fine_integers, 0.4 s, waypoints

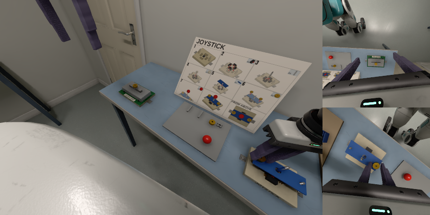R 394 -204 65, 0 0 -100, -26 97 0, 33. L 355 415 330, 0 0 -100, 0 100 0, 128. Base. Camera 140 35 444, 59 30 -75, 45 -89 0
39449,-20364,6466,4063,-31104,-29,3330,35474,41490,32981,-30,31415,-14,12800,0,0,0

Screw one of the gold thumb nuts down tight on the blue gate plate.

39538,-20316,6566,17155,-26274,-30,3330,35468,41512,32961,-31,31415,-14,12800,3,1,0
